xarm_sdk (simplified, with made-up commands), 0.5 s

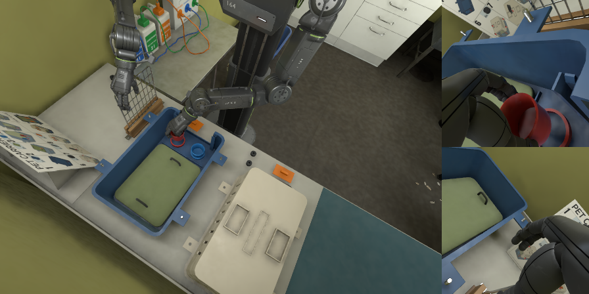R 512 -222 249, -2 1 -100, 97 26 -2, 67, tips 13 -1 104, 20 79 105, 6 79 105, -8 34 55, -18 33 50. L 457 -71 92, 0 1 -100, -87 50 1, 52, tips 13 -8 104, 20 -72 106, 5 -73 105, -8 -35 48, -18 -34 43. Base. Camera 818 240 903, -44 -13 -89, -50 85 12
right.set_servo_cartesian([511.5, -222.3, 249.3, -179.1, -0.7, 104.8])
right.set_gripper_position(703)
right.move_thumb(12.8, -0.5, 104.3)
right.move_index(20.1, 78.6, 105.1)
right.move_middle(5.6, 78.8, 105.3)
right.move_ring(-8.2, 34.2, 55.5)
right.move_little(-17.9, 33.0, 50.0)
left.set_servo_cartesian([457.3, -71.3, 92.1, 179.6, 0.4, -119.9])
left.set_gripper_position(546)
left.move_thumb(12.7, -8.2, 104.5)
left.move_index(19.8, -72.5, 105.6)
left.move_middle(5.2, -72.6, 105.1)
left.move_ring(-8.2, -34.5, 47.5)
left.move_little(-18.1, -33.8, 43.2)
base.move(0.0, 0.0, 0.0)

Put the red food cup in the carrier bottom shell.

right.set_servo_cartesian([511.6, -221.3, 249.3, -179.1, -0.6, 104.8])
right.set_gripper_position(709)
right.move_thumb(12.9, -1.3, 104.2)
right.move_index(20.0, 78.3, 105.9)
right.move_middle(5.6, 79.0, 105.3)
right.move_ring(-8.2, 34.1, 54.9)
right.move_little(-17.4, 33.1, 49.5)
left.set_servo_cartesian([458.3, -76.2, 83.6, 179.9, 0.1, -120.1])
left.set_gripper_position(394)
left.move_thumb(13.5, -23.2, 102.8)
left.move_index(19.1, -65.1, 105.6)
left.move_middle(5.2, -64.4, 104.1)
left.move_ring(-8.2, -35.1, 46.9)
left.move_little(-17.8, -33.8, 43.2)
